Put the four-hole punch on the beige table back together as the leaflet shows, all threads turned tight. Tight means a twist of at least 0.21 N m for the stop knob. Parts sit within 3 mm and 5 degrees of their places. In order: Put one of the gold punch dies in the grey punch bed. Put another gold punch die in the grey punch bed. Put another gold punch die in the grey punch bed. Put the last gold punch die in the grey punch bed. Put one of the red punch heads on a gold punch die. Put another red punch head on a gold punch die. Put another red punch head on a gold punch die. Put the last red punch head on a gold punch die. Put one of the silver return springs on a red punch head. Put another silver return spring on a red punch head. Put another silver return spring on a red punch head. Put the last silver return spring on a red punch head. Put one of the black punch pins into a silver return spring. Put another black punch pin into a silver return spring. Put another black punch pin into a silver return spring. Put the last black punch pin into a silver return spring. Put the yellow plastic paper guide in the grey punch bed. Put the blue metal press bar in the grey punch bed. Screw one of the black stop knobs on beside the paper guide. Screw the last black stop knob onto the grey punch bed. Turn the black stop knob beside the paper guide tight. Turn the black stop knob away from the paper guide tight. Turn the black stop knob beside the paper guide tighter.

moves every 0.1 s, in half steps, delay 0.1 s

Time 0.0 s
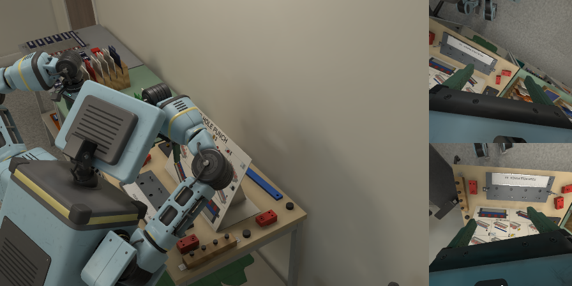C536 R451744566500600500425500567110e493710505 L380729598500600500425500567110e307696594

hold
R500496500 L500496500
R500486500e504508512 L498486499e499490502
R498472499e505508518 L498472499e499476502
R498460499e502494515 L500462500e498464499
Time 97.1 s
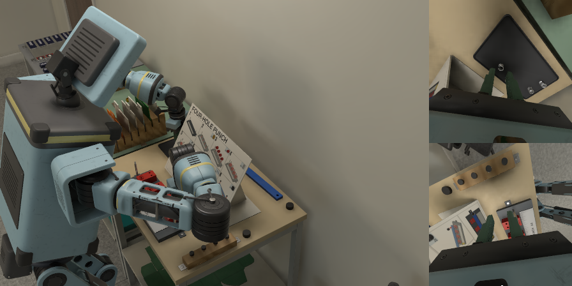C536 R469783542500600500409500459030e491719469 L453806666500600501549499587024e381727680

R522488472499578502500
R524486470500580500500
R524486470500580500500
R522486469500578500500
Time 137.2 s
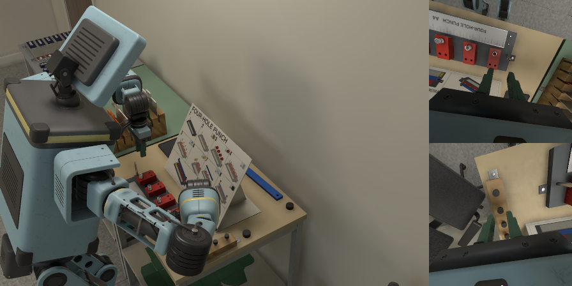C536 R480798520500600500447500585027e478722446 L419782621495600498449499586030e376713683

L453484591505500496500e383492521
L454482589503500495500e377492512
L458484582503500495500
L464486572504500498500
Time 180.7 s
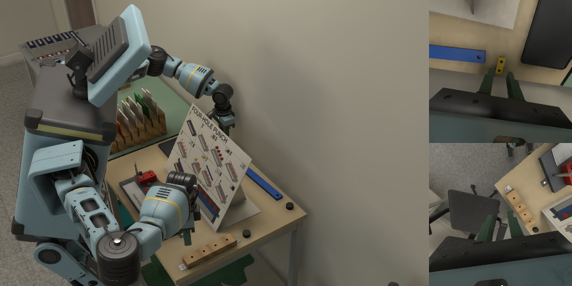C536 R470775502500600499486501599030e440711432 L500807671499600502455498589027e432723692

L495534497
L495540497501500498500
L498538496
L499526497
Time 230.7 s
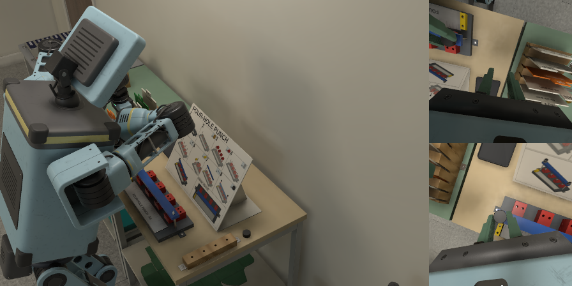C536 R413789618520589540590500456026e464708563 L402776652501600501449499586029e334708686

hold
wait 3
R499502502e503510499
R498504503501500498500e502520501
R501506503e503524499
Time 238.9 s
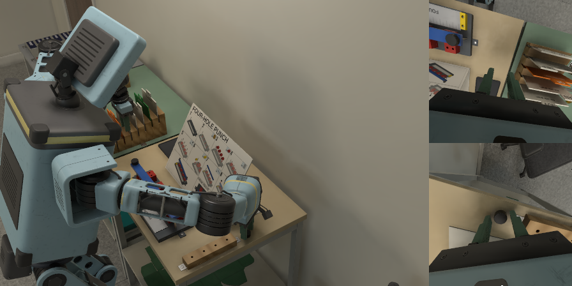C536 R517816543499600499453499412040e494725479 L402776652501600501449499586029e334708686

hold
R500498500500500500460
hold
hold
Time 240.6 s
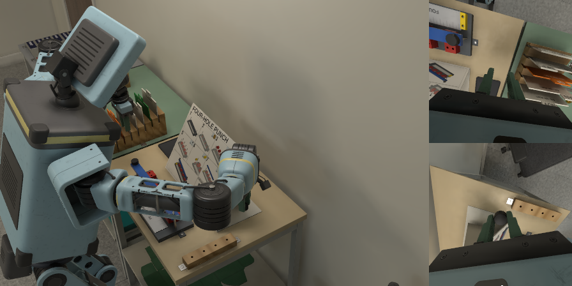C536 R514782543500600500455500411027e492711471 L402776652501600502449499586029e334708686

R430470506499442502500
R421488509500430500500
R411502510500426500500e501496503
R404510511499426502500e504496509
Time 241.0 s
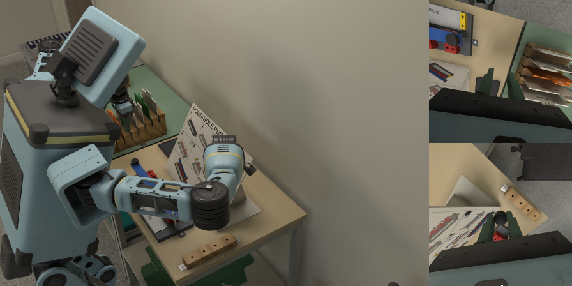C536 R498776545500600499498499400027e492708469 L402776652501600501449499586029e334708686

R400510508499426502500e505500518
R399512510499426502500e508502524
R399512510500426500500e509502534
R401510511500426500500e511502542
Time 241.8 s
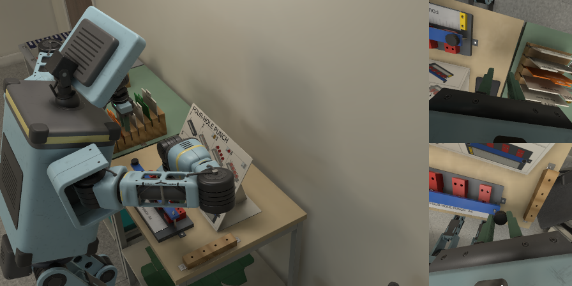C536 R458781549500600499587499452027e495708483 L402776652501600501449499586029e334708686

R480544502500494500500
R494526501
R500514500
R500510500
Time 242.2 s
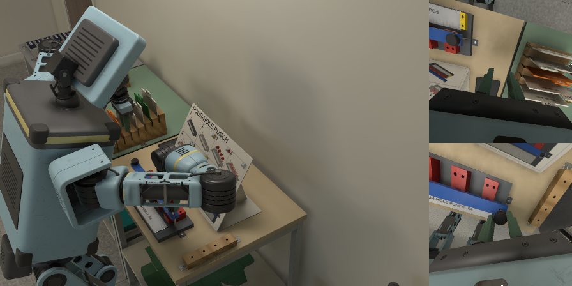C536 R454789549500600499590499456027e496714488 L402776652501600502449499586029e334708686

hold
R500502500
hold
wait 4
R502504501
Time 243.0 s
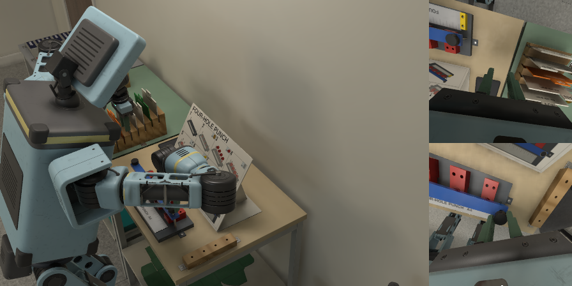C536 R454790549500600499590499456027e496715488 L402776652501600501449499586029e334708686

R503506502501502498500
R503508502501520498500
R503506502500542500500
R501504503500552500500
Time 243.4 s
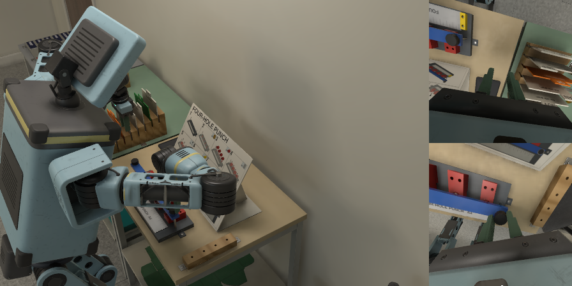C536 R455791550501600499587499451027e496716488 L402776652501600501449499586029e334708686

R499504502500554500500
R497502501500552500500e500504500
R496502500500552500500
R497502498500552500500
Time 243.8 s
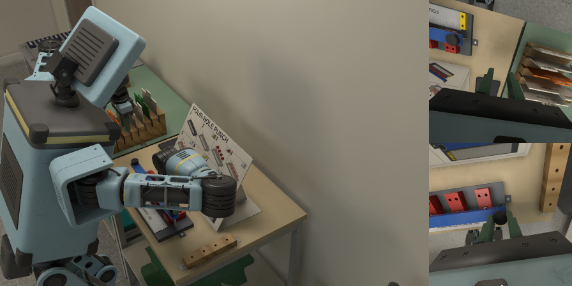C536 R455792550501600499561499421027e496718488 L402776652501600502449499586029e334708686

R495502497502554501500
R498502496502554501500
R498502496501552503500
R499502497499552502500
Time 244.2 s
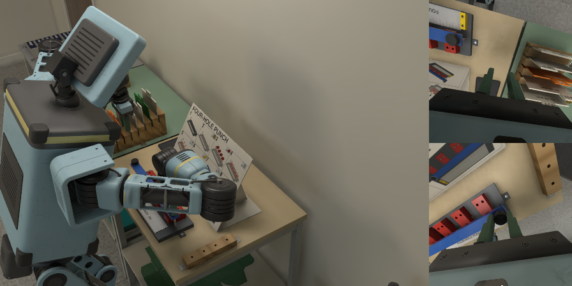C536 R455792550501600499525499403027e496720487 L402776652501600501449499586029e334708686

R501502498499554502500
R500504500500554500500e499506502
R499506502500550500500
R499508502500530500500
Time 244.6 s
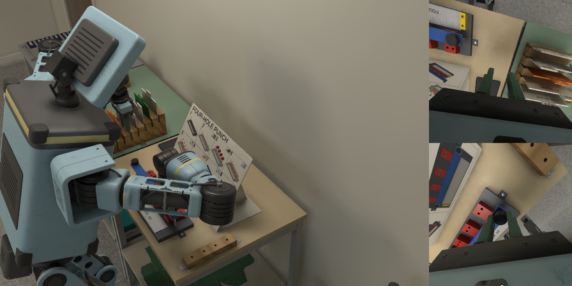C536 R455793549500600499481499402027e495722486 L402776652501600502449499586029e334708686

R497508501500510500500
R497508501
R497510501
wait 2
L504498490500496500508
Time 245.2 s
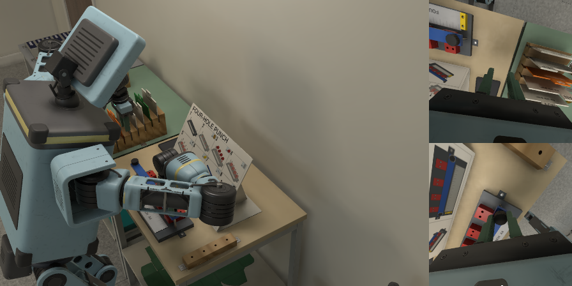C536 R455793549500600499472499404027e495723486 L402776652501600502449499586029e334708686

L508496476500492500500
L517494454500484500500
L524494435500474500500e570478506
L531492420499468502500e593474502
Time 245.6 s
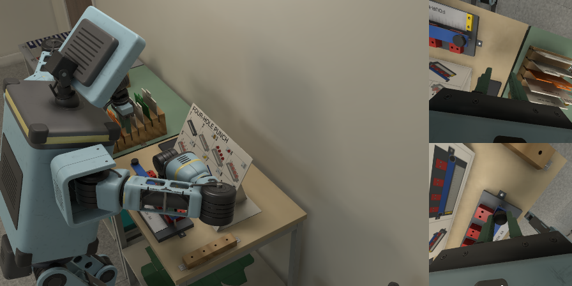C536 R455793549501600499472499404027e495723486 L404775647501600502443499582037e339707687

L535490411497464501500e607474494
L535494406497460501500
L531500413499460502500
L520526437500474500500
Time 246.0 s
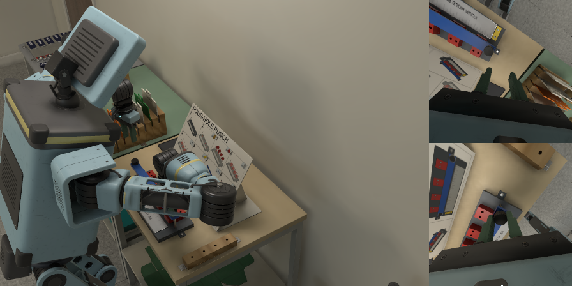C536 R455793549501600499472499404027e496723486 L410774628500600501424499565037e362702685

L510554466
L500552488498498499500
L500534500
L501516503
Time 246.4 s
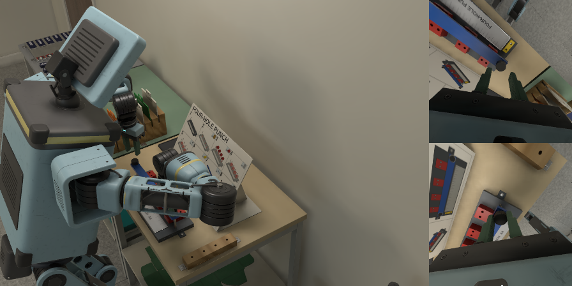C536 R455793549501600499472499404027e495723486 L413782619500600502417499556037e375706682

hold
L500500500
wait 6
L502500501
L503500502
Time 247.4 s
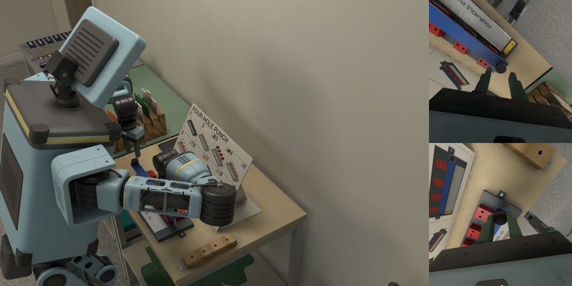C536 R455793549501600499472499404027e495723486 L413784619501600501417500556037e375707683

hold
hold
hold
L499510502
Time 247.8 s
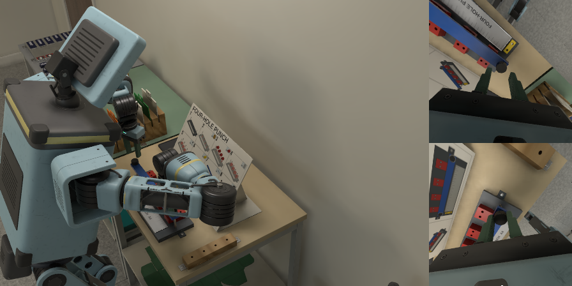C536 R455793549501600499472499404027e495723486 L413784619501600501417500556037e375707683

L499522502
L500536504501498503500
L502542504e512520496
L502538501e508516498
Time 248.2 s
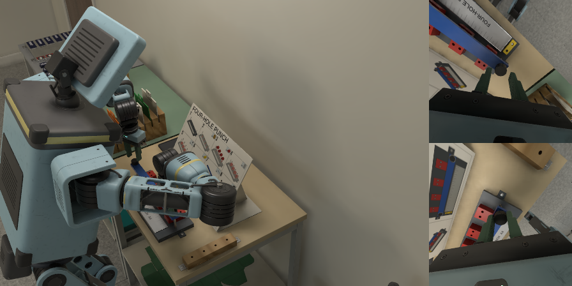C536 R455793549501600499472499404027e495723486 L413789620499600502417499555037e376710683

L500526500
L499514502
hold
hold
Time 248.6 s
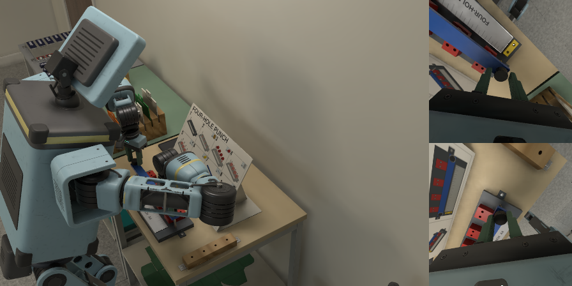C536 R455793549501600499472499404027e495723486 L413794620499600502417499555037e377713682

L500500500500500500462
hold
hold
hold
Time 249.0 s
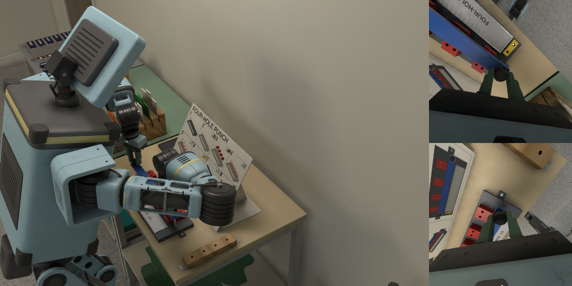C536 R455793549501600499472499404027e495723486 L413794620499600502417498555027e377713682

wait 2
R497510501500532500500 L503500499500546500500
R497510501500564500500 L503500499498594499500e507482497
R497510501502576501500 L501500498498612499500
R497510501502578501500 L500500500500612500500
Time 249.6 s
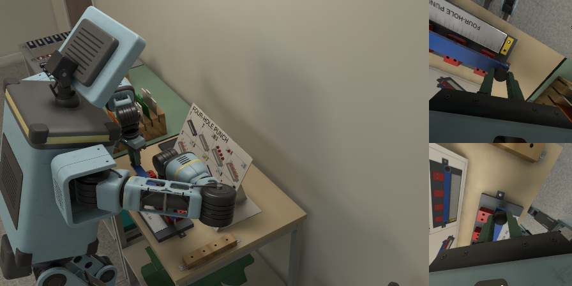C536 R455793549501600498450499413027e495724486 L413794620499600502439498580027e378711682

R499510502502578501500e498516496 L500500500500612500500e508478495
R499510502502578501500e497514498 L500500500500612500500
R499510502500578500500e497516498 L502500501499612502500
R499510502501580498500 L502500501499612502500
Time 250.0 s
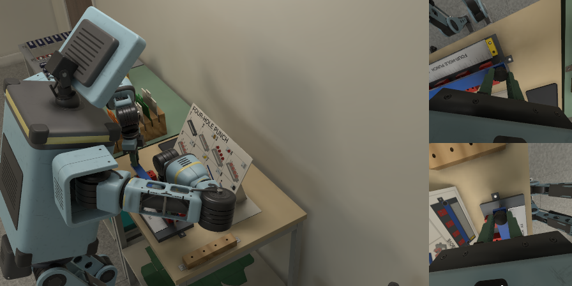C536 R455793549500600499411499454027e495727485 L413794620500600502518498598027e380707681

R499510502501578498500 L501500503500612500500e505480496
R501510503500578500500 L501500503500612500500
R501510503500578500500 L501500503499612502500e510474492
R501510503501578498500 L502500504499612502500
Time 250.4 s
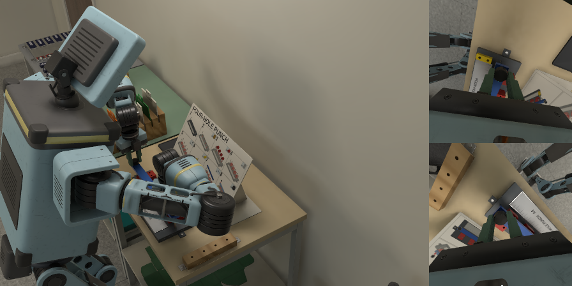C536 R455793549500600498401500511027e494730484 L413794619500600502585499552027e382703679

R501510503501580498500 L502500504500614500500e511472490
R501510503501578498500 L503500502500612500500
R501510503500578500500e496514495 L505500503500612500500
R502510501500580500500e496512495 L505498503500612500500
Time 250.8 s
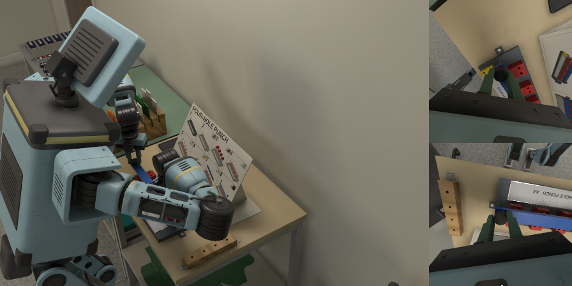C536 R455793549500600499423501564027e493734483 L413794619500600501596501472027e384698677

R503510502501580498500 L505498503500612500500
R503510502501578498500 L506498501500614500500
R503508502501578498500 L506498501500612500500e514474485
R502508501500578500500 L507498500498612499500
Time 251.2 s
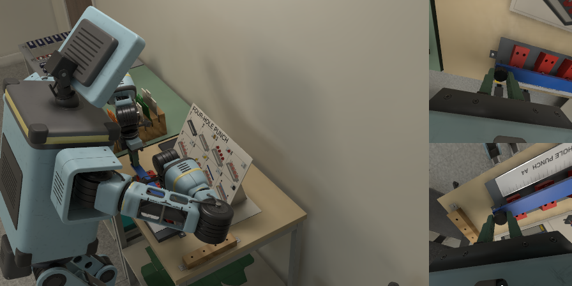C536 R454793549500600499472501596027e492736483 L412794620499600502543502410027e386694675

R503508499501578498500 L507498500499612497500e513472482
R503508499501578498500e493512496 L508498498499612497500
R503508499500580500500e493512496 L508498498498614499500
R503508499500574500500e493514496 L508498498498606499500
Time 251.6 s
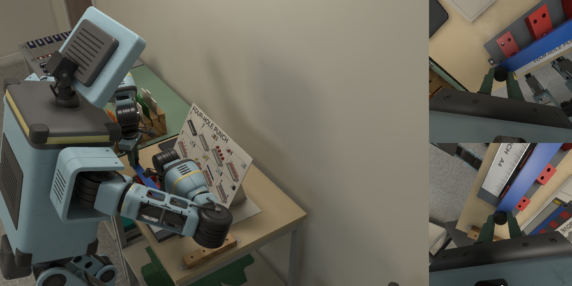C536 R454793550500600499523501597027e491740482 L412794620499600502472502404027e389688671

R503508499500546500500 L508498495498566499500
R503508499500516500510 L508498495498524499510
R503508499500502500507 L508498495498504499507
hold
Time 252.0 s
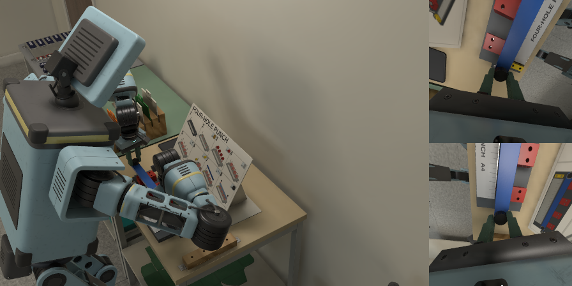C536 R454793550500600499561501579027e490741482 L413794620500600502422501438030e391685669

hold
R498500499501492498500 L497502501498492499500e494510510
R498500499500454500500 L498502499500454500500e471552539
R500500500500414500500 L500500500499414502500e447598561
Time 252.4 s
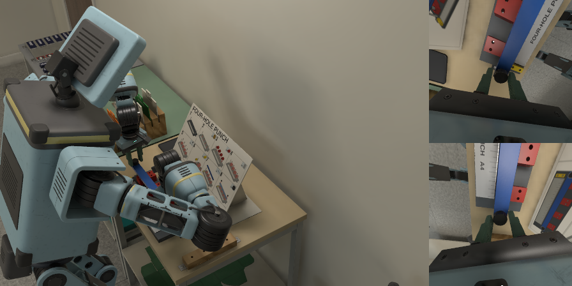C536 R455794550500600499561501580034e490742482 L414794620500600502422501437034e390685670

R501498503500394500500 L501500506500392500500e448598553
R498504499499388502500 L497506505500388500500
R502496501499388502500 L502498501503390499500
R501500498499390502500e507474504 L501500498502390501500
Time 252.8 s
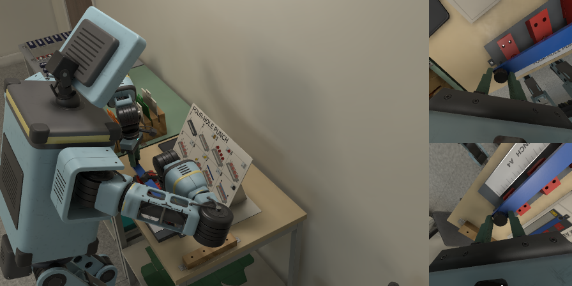C536 R455795550500600499492501600034e492738482 L413794620500600501485501401034e381703680

R500502500499390502500 L498502499500388500500
R500500500500390500500 L499500502500388500500
R500500500500388500500 L499502502500390500500
R500498500499388502500e506476506 L500500500500390500500
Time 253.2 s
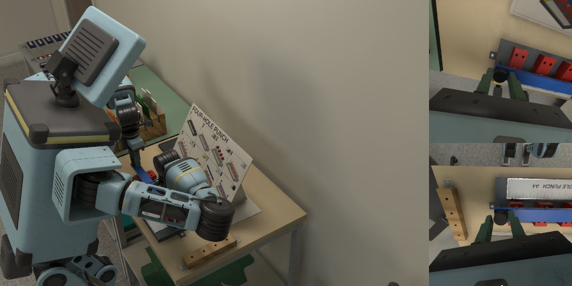C536 R455795550500600499421501562034e493734483 L413794620499600502562502422034e379708681

R500498500499390502500 L500500500500390500500
R500500500499390502500 L500500500500388500500
R498502499499390502500e506480506 L500502500500388500500
R500500500500390500500 L500500500502390501500
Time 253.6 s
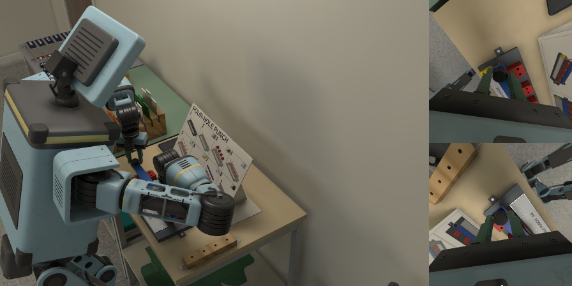C536 R455794549500600499401500484034e494730484 L413794620500600501600501493034e377712682

R500500500500388500500 L500500500502390501500e496514502
R500500500500388500500 L500500500500390500500
R500498500499390502500 L499500502501390498500
R500498500499390502500e505478508 L499502502500390500500e493518500
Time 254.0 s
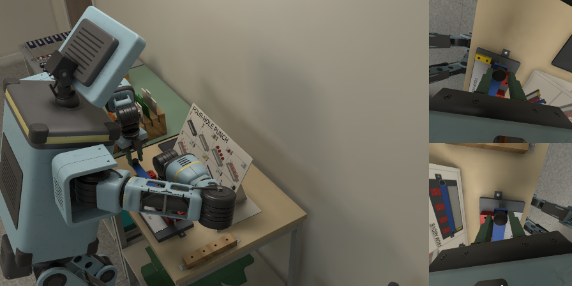C536 R455794549501600499446499416034e495725486 L414794620499600501573499568034e375716683

R501500503502390501500 L500502500500390500500
R500500500500388500500 L500500500500388500500
R498500499499390502500e502478508 L500500500500390500500e494516501
R500498500499390502500 L500500500500390500500
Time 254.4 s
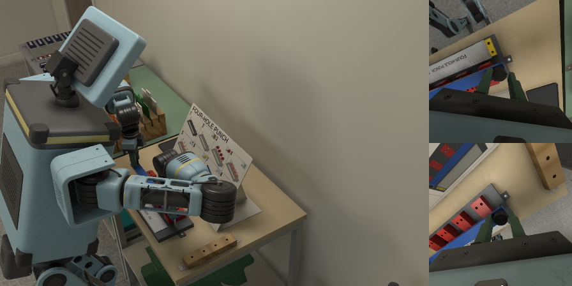C536 R455794550500600499525499403034e496721487 L413794620500600501499499600034e373721683

R500500500500390500500 L500500500502388501500
R500500500500390500500 L498500499502388501500
R500500500500388500500e502476508 L500500500501390498500e493516500
R500500500499388502500 L500500500501390498500
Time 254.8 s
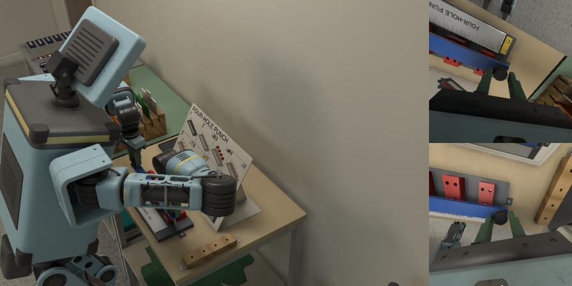C536 R455794549500600499588499452034e496717489 L413794620499600502426498567034e372725683

R500498500499390502500 L500500500500390500500
R500500500499398502500 L500502500500396500500e494516499
R500500500500434500500 L500502500500434500500
R500500500500476500466 L500500500500476500466
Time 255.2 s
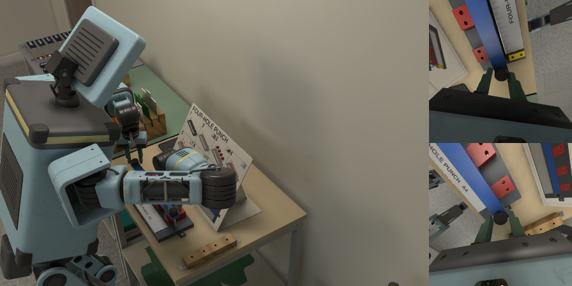C536 R455794549500600498595500530034e496713491 L413794620499600501400499493034e371729683

R500500500
hold
hold
hold
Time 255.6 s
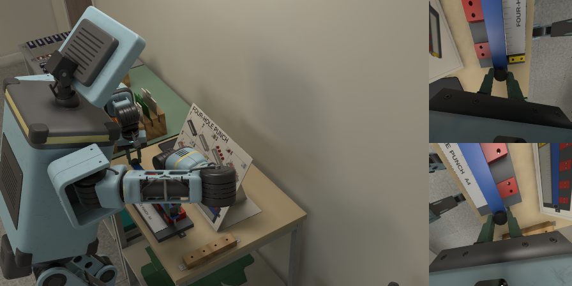C536 R455794550500600499592500540027e496712491 L413794620499600501402499482026e371729683

hold
R500500500500546500500 L504500500501548498500
R500500500500592500500 L504500500499594497500
R500500500501610498500e499516490 L504500500498610499500e508478503
R500500500501610498500 L503500499498612499500
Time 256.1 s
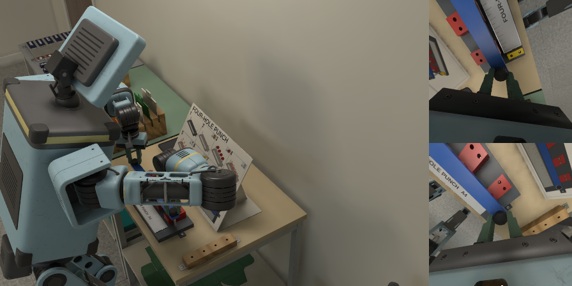C536 R455794550500600499600500498027e496714490 L413794620499600501403499525026e371728683

R500500500501612498500 L502500501498614499500
R500500500501612498500 L502500501498614499500e506478501
R500500500501610498500e499514494 L500498500498610499500
R500500500500610500500 L499498502500610500500
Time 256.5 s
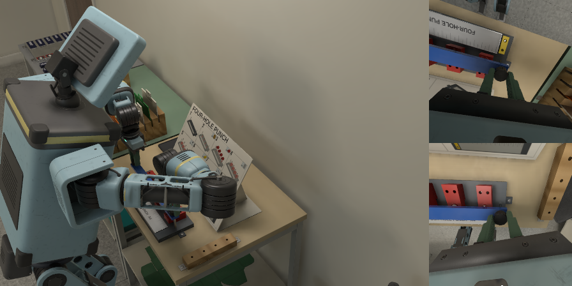C536 R455794550500600499573499432027e496718488 L413794620499600501445498583026e373723683

R500500500500610500500 L499498502500612500500
R500500500498610499500 L499498502500612500500e504478500
R500500500498612499500 L500498504500612500500
R500500500498612499500 L500498504499612502500
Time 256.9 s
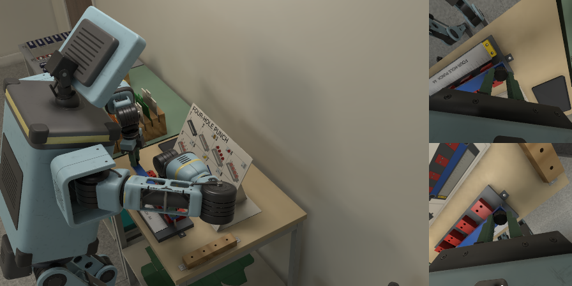C536 R455794549500600499490499401027e496722486 L413794619500600502534499594026e375720683

R500500500498610499500e498516496 L500498504499610502500e507476500
R500500500498610499500 L500498504500610500500
R500500500498612499500 L501498506500612500500
R500500500501612498500 L501498506500612500500e506476499
